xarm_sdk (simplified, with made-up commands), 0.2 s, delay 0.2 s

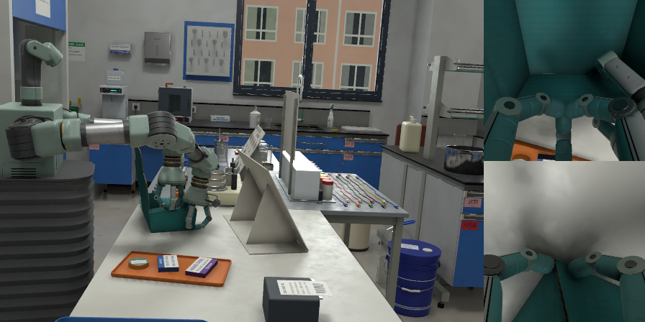R 535 -67 858, -18 -5 -98, -97 -13 19, 20, tips 0 -21 132, 12 7 130, -16 9 135. L 464 -70 926, -3 -12 -99, 83 55 -9, 0, tips 0 6 131, 6 -3 132, -5 -4 131. Base. Camera 278 -1675 1389, 25 95 -17, 97 -25 5
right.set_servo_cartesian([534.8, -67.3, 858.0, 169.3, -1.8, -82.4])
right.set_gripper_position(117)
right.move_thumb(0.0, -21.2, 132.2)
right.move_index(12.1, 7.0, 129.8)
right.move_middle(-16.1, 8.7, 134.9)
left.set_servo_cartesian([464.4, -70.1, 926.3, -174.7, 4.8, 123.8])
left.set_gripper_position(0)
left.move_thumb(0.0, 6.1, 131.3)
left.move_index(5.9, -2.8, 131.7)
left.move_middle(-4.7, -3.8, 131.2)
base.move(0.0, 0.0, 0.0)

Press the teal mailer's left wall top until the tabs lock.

right.set_servo_cartesian([534.2, -67.1, 860.8, 168.5, -1.7, -82.5])
right.set_gripper_position(28)
right.move_thumb(0.0, -7.4, 124.2)
right.move_index(-4.9, -1.7, 115.7)
right.move_middle(2.9, -6.3, 111.9)
left.set_servo_cartesian([464.2, -69.7, 912.9, -174.7, 4.5, 123.8])
left.set_gripper_position(70)
left.move_thumb(0.0, -8.6, 119.9)
left.move_index(-14.8, 8.2, 113.3)
left.move_middle(13.7, 8.2, 113.8)
